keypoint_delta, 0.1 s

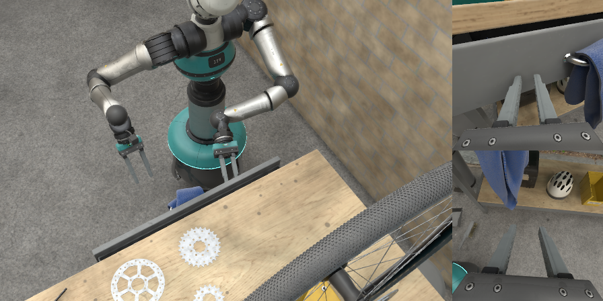R -249 1400 826, 34 76 -55, -85 0 -52, 40. L 51 1354 778, 19 25 -95, -98 -1 -20, 22. Camera 2140, 2 83 56, 100 -2 0

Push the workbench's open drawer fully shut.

R500500499500501501500501501 L515500476496500498505500500
